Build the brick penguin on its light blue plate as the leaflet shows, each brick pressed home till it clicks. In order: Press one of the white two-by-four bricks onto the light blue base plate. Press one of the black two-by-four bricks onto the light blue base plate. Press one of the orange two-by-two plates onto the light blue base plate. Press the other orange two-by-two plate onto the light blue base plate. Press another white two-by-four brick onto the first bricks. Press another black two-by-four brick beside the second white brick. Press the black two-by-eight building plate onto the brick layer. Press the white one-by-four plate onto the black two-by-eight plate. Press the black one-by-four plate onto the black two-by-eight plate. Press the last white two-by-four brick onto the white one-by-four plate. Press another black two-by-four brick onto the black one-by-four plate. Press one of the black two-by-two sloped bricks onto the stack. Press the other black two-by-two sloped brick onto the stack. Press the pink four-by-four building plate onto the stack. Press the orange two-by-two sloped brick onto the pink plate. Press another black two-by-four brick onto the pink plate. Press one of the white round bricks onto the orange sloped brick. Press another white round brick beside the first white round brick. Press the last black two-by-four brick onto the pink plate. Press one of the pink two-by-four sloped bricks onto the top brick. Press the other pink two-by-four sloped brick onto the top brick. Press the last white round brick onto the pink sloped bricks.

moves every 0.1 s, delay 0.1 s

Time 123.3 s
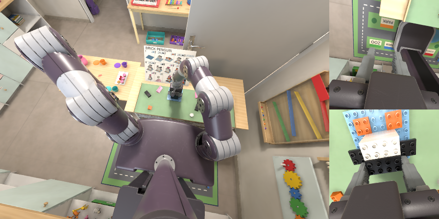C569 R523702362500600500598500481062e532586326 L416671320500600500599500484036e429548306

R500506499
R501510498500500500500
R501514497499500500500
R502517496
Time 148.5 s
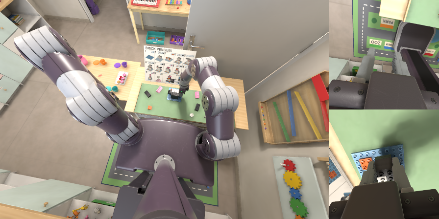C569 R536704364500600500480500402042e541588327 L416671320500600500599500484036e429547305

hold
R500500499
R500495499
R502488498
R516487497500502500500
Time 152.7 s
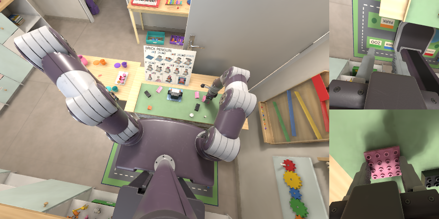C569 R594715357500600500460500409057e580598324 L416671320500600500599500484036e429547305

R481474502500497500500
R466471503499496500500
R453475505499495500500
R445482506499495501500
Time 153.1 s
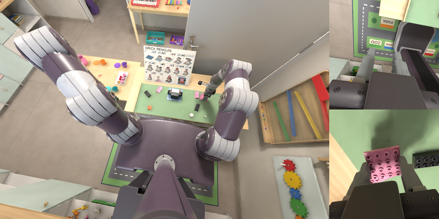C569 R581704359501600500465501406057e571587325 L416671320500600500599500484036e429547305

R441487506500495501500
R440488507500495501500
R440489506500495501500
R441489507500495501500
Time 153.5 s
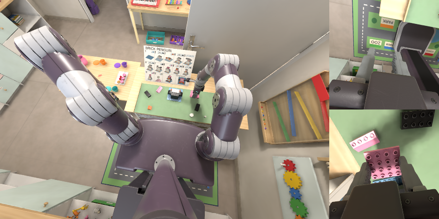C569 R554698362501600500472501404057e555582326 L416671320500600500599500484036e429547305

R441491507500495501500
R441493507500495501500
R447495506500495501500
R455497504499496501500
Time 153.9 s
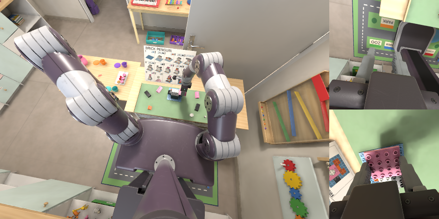C569 R531695365501600500479500402057e540581325 L416671320500600500599500484036e429547305

R469499503500498501500
R481502502
R492502501
R497501500
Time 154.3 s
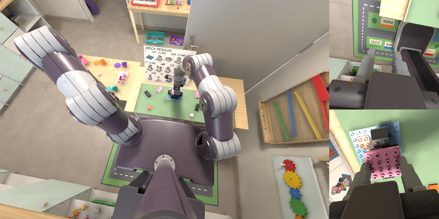C569 R524695366500600500480500402057e534583325 L416671320500600500599500484036e429547305

hold
hold
R501504498
R501508498500499500500
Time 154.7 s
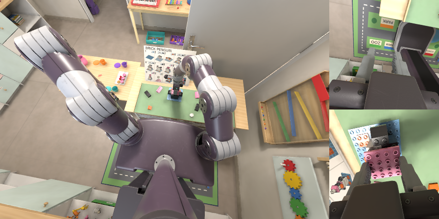C569 R524696366500600500480500402057e534583325 L416671320500600500599500484036e429547305

R501510498
R500508499
R501505498
hold
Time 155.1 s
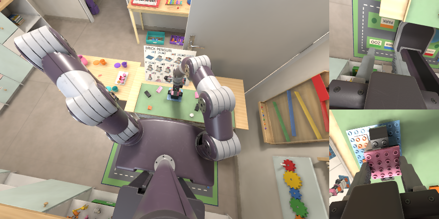C569 R524698366500600500481500402057e533585326 L416671320500600500599500484036e429547305

R503503498
R503503499
R502503500
R501502500
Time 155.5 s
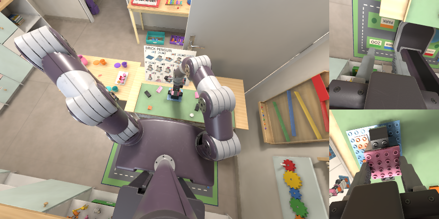C569 R524698366500600500481500402057e534585326 L416671320500600500599500484036e429548306

R500502499
R499502498
R500506498
R501510497
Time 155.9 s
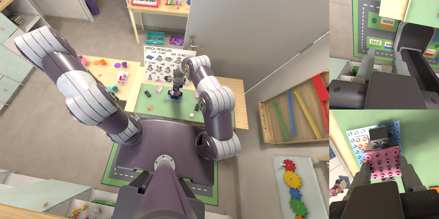C569 R524698367500600500481500402057e533585326 L416671320500600500599500484036e429548306

R502514497499501500500
R502518496498500500500
R502518496495500500500
R502518496493500501500
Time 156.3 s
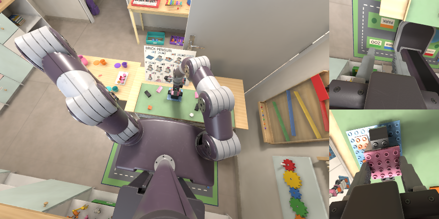C569 R524698368500600499481499402057e534587328 L416671321500600500599500484036e429548307

hold
hold
R502517496504500499500
R502517495509500498500
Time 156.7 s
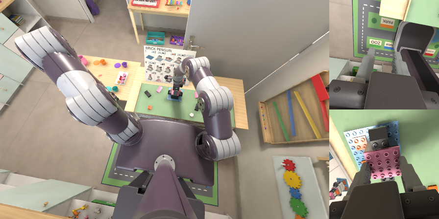C569 R524699368500600497481497402057e534588328 L416671321500600500599500484036e429548307

R502516495507500498500
hold
R502516497496500500500
R502515497492500501500
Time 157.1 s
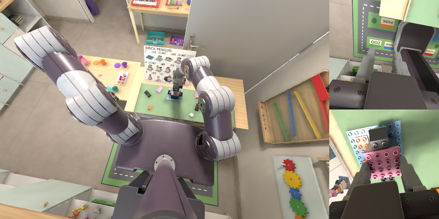C569 R524699367501600501481501402057e533587327 L416671321500600500599500484036e429548306

hold
R502515496495500501500
R502515496499500500500
R502515495502500499500
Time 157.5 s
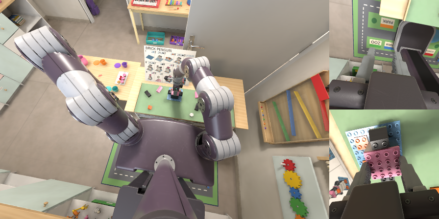C569 R524699368500600500481500402057e534587327 L416671321500600500599500484036e429548307

hold
R502514496500500500500
R501508498
R501502499
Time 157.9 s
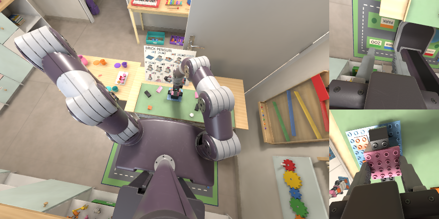C569 R524699367501600500481500402057e534586327 L416671320500600500599500484036e429548306

R501500500500500501500
hold
hold
R501501498500500500500
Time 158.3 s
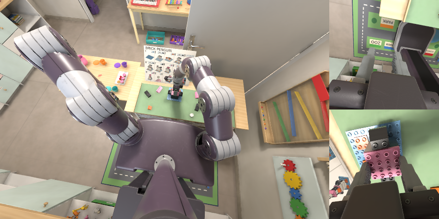C569 R524699366500600500481500402057e534586326 L416671320500600500599500484036e429547305

hold
hold
R500500499
R500500499500500500511
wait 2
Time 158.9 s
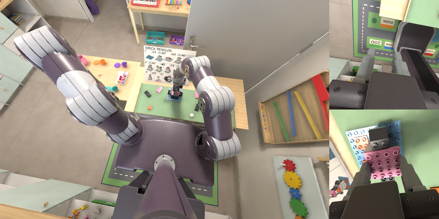C569 R524699366500600500481500402068e533586326 L416671320500600500599500484036e429547305

hold
R501500499
R501493499
R498486496
R485487482500501500500
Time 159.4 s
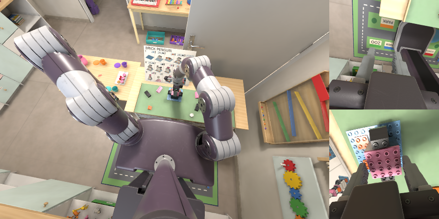C569 R523696366500600500481500402068e533583325 L416671320500600500599500484036e429547305

R471494468500501500482
R462502459
R460508457499501500500
R461515457
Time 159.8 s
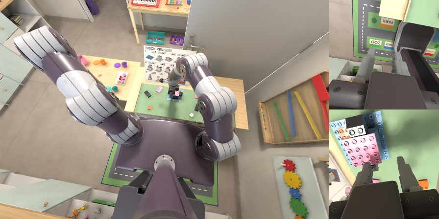C569 R511694354500600501480501402050e523578319 L416671320500600500599500484036e429547305

R462520459
R467521464500501501500
R473518470
R481514478
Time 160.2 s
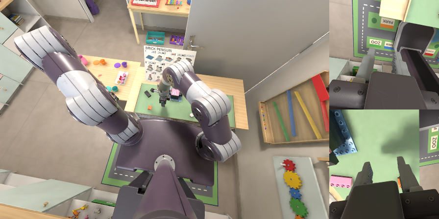C569 R496702339500600500478500402050e512583312 L416671320500600500599500484036e429547305

R488510485
R494505492
hold
hold
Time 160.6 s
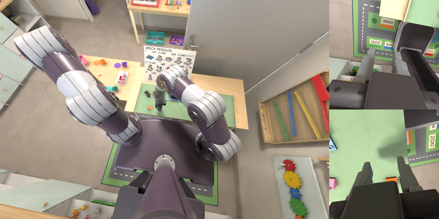C569 R492705334500600500478500402050e509584311 L416671320500600500599500484036e429547305

hold
B500504500
B500515500
B500530500
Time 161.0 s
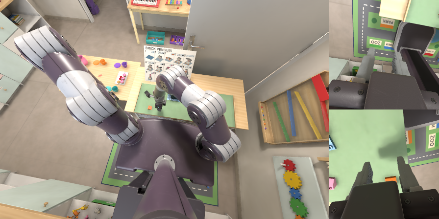C569 R491705334500600500478500402050e506584311 L416671320500600500599500484036e427548306

B500542500
R496502500 B500547500
B500544500
B500535500
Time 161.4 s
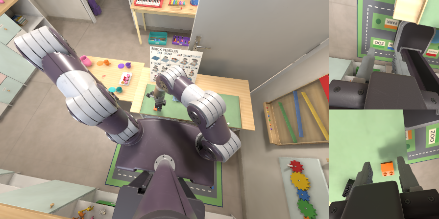C569 R492705334500600500478500402050e508584311 L417671320501600500599499484036e428548306

B500520500
hold
hold
hold
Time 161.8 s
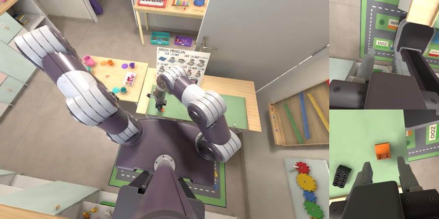C569 R492705334500600500478500402050e509584311 L417671320500600500599500484036e430547306

hold
hold
hold
hold
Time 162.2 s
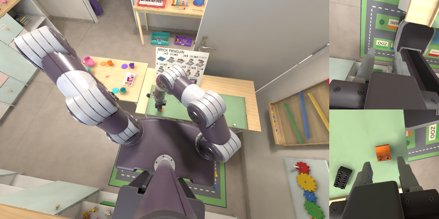C569 R492705334500600500478500402050e509584311 L416671320500600500599500484036e430548305

hold
hold
hold
R500510499
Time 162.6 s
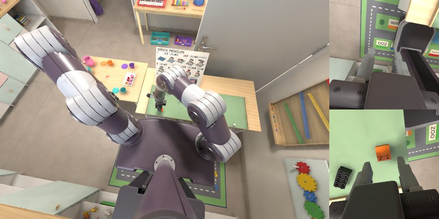C569 R492705334500600500478500402050e509584311 L416671320500600500599500484036e429547305

R500520499
R501524499
R501522500
R501516500
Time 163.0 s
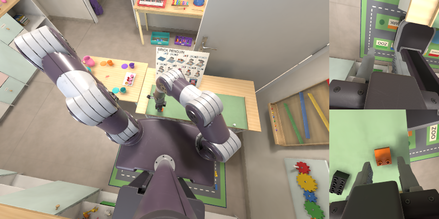C569 R492713334500600500478500402050e508592312 L416671320500600500599500484036e429547305

R501510499
hold
hold
hold
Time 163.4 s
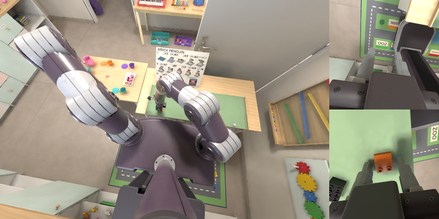C569 R492716334500600500478500402050e508594313 L416671320500600500599500484036e429547305

R501501499500501500460
R501501499500501500460
R500501499500500500460
R500501499500500500490
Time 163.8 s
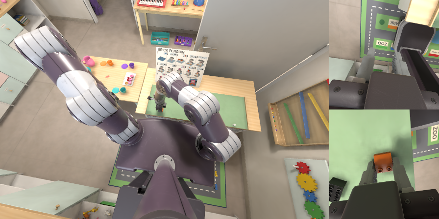C569 R492716334500600500477500403031e508595312 L416671320500600500599500484036e429547305

R501501499500500500490
R501501499500500500490
hold
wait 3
R502493500501495500500
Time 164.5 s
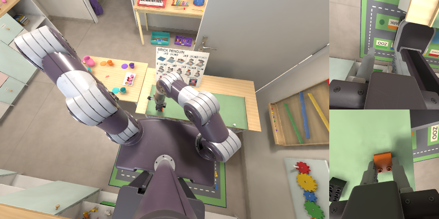C569 R492716334500600500477500403030e507595313 L416671320500600500599500484036e429547305

R504485502500489500500
R512476507500481501500
R522472512500475500500
R532475518500471500500
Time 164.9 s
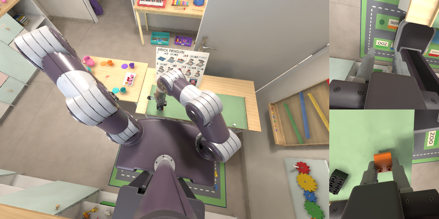C569 R497707337499600500503501400030e512586313 L416671320500600500599500484036e430547306

R538482521500469500500
R541486523500469500500
R542487524500469499500
R542487524500469499500
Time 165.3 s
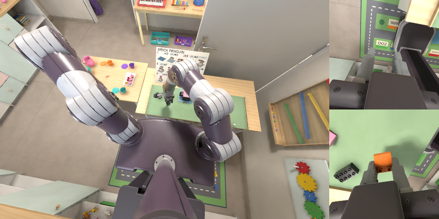C569 R510700345499600500540501409030e524580318 L416671320500600500599500484036e429547305

R542488524500469499500
R542489525501468500500
R543490524501468500500
R543491524500469499500
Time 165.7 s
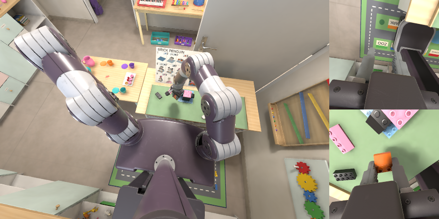C569 R527695355499600500576501435030e537577322 L416671320500600500599500484036e429547305

R543492525500469499500
R538495522501472499500
R533497519501477500500
R526499514500486500500
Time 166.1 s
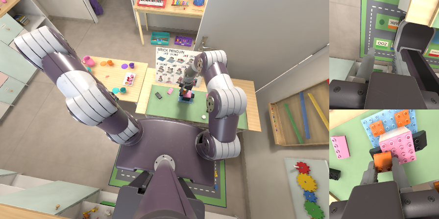C569 R543692364499600500596501472030e547578325 L416671320500600500599500484036e429548305

R518500510
R510501504
R504501501
R501501499501500499500
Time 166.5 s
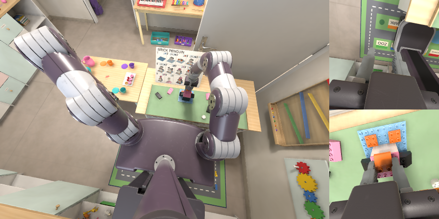C569 R550692368499600499598501480030e550580326 L416671320500600500599500484036e429547305

R500501499
hold
R500502499
R500506499
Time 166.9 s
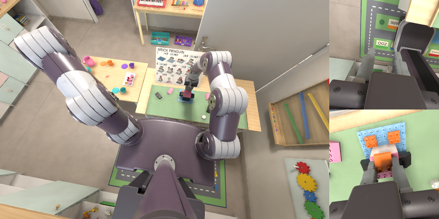C569 R550692368500600500598500480030e550580326 L416671320500600500599500484036e429547305

R500510499500499501500
R500511499
R500510499
R500506498
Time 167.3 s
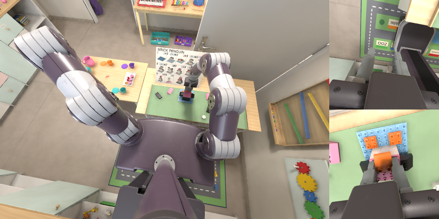C569 R550696368500600500598500481031e550583327 L416671320500600500599500484036e429547305

R501504497
R502504498
R503504499
R502504500
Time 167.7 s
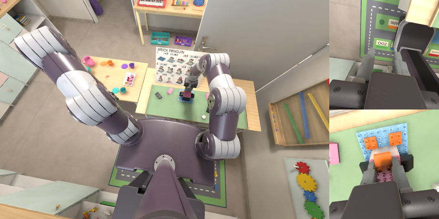C569 R550696368499600500598501481030e551583327 L416671320500600500599500484036e429548306

R501504500
R499501499
R499501498
R500504497
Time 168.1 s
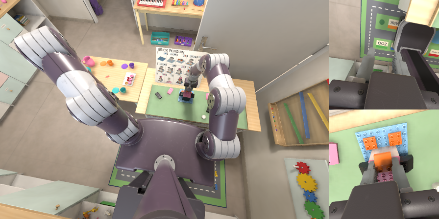C569 R550696368500600500598501481030e550583327 L416671320500600500599500484036e429548305

R501507497
R501510497499500500500
R501510497
R501511497
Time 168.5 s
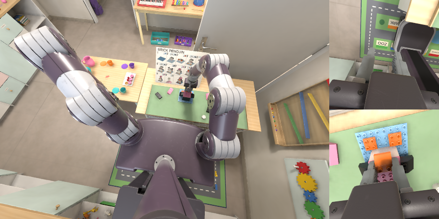C569 R550697369500600500598500481030e551584328 L416671320500600500599500484036e429548306

R501510497
R501507497
R501504498
hold
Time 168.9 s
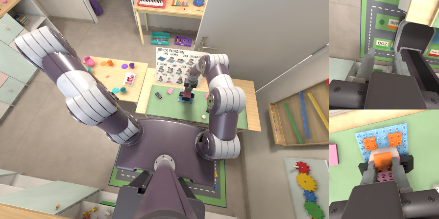C569 R550697368500600500598500481030e550584327 L416671320500600500599500484036e429548306

R501503499
hold
hold
R501501499500500500500
hold
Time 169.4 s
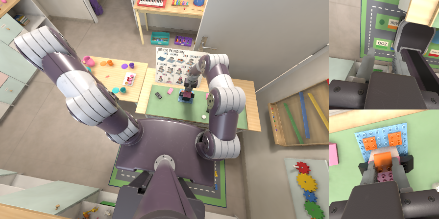C569 R550697368500600500598500481030e550584327 L416671320500600500599500484036e429548306

hold
hold
hold
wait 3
R501501499500500500511
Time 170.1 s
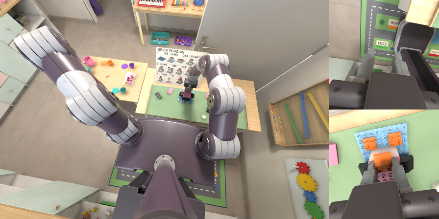C569 R550697368500600499598500481030e550584327 L416671320500600500599500484036e429547305

hold
hold
hold
R500498499
R500491499
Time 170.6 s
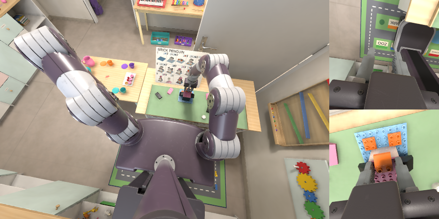C569 R550697368500600499598500481041e550584327 L416671320500600500599500484036e429547305

R496484498501502501500
R479482498501508501500
R460487498500514500540
R445498497499518500500
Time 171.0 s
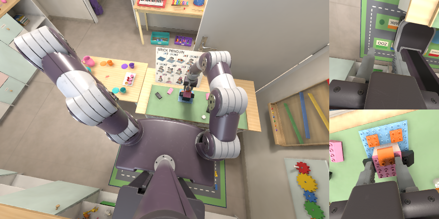C569 R541690368500600500596500471049e544578325 L416671320500600500599500484036e429547305

R439509498500520500500
R438517498500521500500
R438521497500521500500
R438522497500522501500
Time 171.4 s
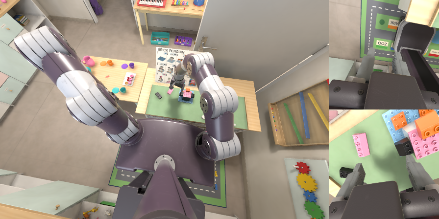C569 R519694368501600500585499447081e529585324 L416671320500600500599500484036e429547305

R440522497500521501500
R445520497501519501500
R453517497501515501500
R467512498501509501500
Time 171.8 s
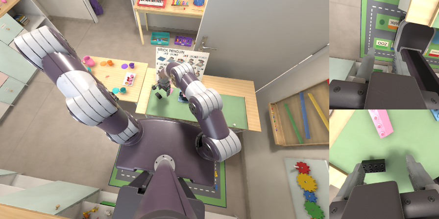C569 R493703367501600500565499424081e516598322 L416671320500600500599500484036e429547305

R480508499
R491505500
R497502499
hold
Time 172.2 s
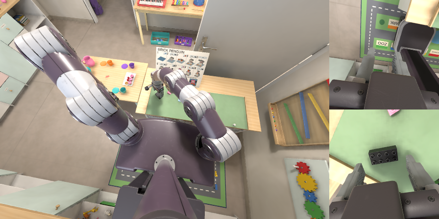C569 R487705367501600500562500422081e513602321 L416671320500600500599500484036e429547305

R501501499500500501500
hold
hold
R501510499
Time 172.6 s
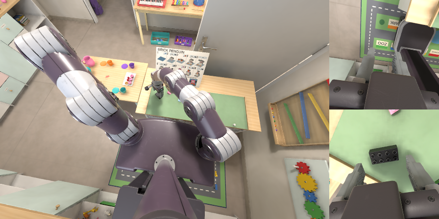C569 R487705367500600500562500422081e513602322 L416671320500600500599500484036e429547305

R501519499
R501524499
R501522500
R501516500
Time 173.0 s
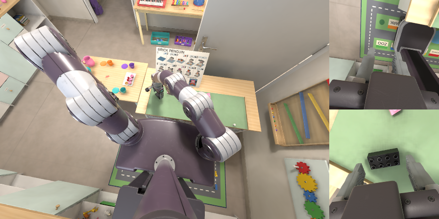C569 R487713367500600500562500422081e513610322 L416671320500600500599500484036e429547305

R501509500
R500504500
hold
hold
